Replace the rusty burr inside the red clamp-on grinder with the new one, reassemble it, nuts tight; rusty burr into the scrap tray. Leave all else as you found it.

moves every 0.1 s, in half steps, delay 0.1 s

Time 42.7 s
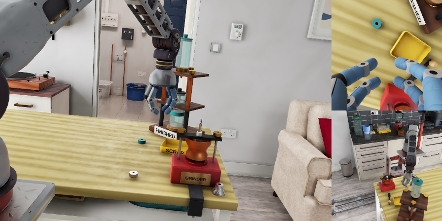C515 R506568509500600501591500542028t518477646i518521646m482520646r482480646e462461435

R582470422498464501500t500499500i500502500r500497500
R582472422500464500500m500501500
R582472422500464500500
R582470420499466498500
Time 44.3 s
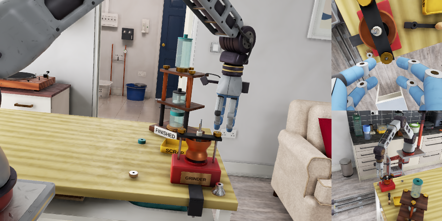C515 R551564465500600500530500595033t518475647i518524646m482525647r482475646e483458414

hold
hold
R500508500
R502516499
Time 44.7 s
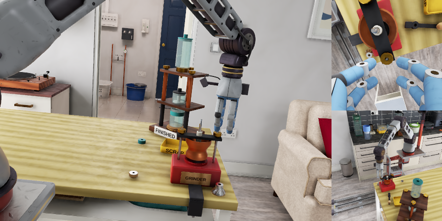C515 R551565465500600500529500596033t518475647i518524646m482525647r482475646e483459414

R502524499
R502524499t500501500i500499500m500498500r500501500
R500522500t500505500i500495500m500494500r500505500
R500516500t500508500i500492500m500491500r500508500
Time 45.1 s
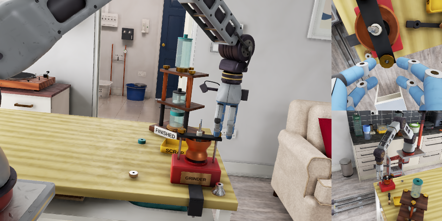C515 R552569465500600500530500596032t518476646i518524646m482524647r482476646e484460415

Rt500511500i500489500m500489500r500511500
Rt500502500i500497500m500496499r500503500
Rt500507497i500488495m500488495r500511496
Rt500515492i500476488m500479489r500520490
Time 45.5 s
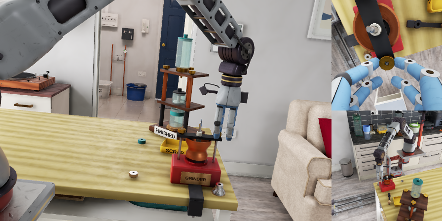C515 R552571465500600500530500596021t518482647i518519647m482514646r482485646e485461415

R500502500t500521489i500469483m500473485r500527485
Ri500470485m500481489r500520489
Rt500522490i500468484m500481490r500519490
Rm500482490
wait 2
R501498502500488500500
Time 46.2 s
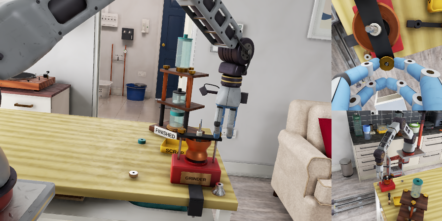C515 R552571465500600500530500596018t519483646i518517646m482504641r482494642e485461416

R501498504500476500500
R499500504500470500500
R499500504500468500500
R499500504500470500500
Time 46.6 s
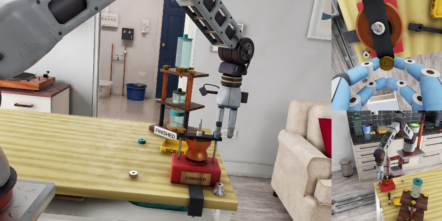C515 R552571465500600500517500599018t519484646i518517646m482504641r482494642e485462416

R499500504498470501500t500517493i500475489m500486493r500515493
R499500504498470501500t500506498i500491497m500495498r500505498
R499500504500472500500t500499500i500500501m500501500r500499500
R501498502500482500500i500501500
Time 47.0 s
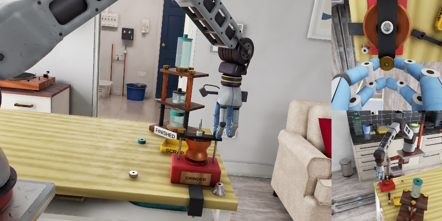C515 R552571467500600500492500600019t519483646i518518646m482505642r482493643e485462417

R501498502500492500500t500499500
R503500501i500500499m500500499r500500499
Rt500498500i500502500m500502500r500498500
R504498501t500494500i500506500m500510502r500491502
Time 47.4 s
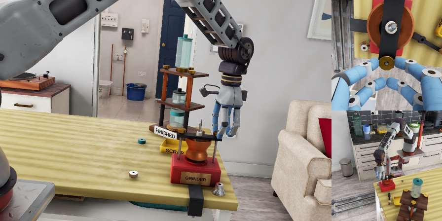C515 R552571467500600500486500599023t519481646i518520646m482506642r482492642e485463417

R505496496t500492500i500506500m500514504r500488503
R504498482t500495500i500504500m500514504r500488503
R495498468t500499500i500501500m500510502r500491502
R463500469t500502500m500506501
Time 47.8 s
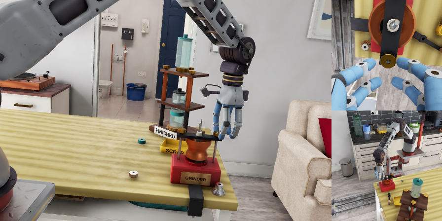C515 R553570465500600500486500599037t519474646i518527647m482519646r482480645e485461415

R429502481i500494499r500497501
R422502502i500489499m500502501r500498501
R434502524m500499500
R476500540i500499500m500491499
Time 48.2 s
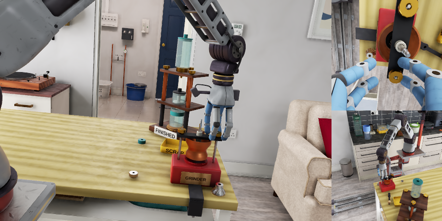C515 R541570463501600500487500599034t519476646i518525647m482529647r482476647e478454414

R518502544m500497499
R558502537m500499500
R582498521
R580500497r500509498
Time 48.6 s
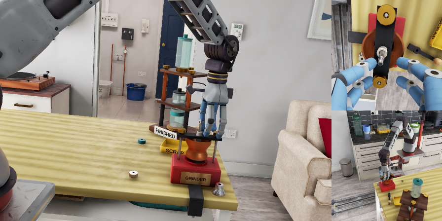C515 R546570471500600500487500599033t519476646i518524647m482524646r482470648e483462419

R563498475r500504499
R523502462t498507499r500501500
R477500455t499502500
R440498464
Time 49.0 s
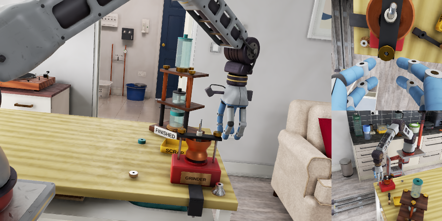C515 R555570465500600500487500599033t518476646i518525647m482524647r482476647e486462415

R418502479t500499500
R420500503i500489498
R436500523i500496499
R478500540i500499500m500491498
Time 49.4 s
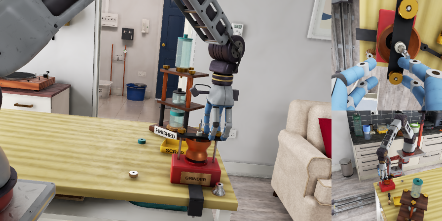C515 R541570463501600500487500599034t518475646i518525647m482529648r482476647e478454414

R520502544m500497499
R560502538m500499500
R582498521
R578500498r500509498
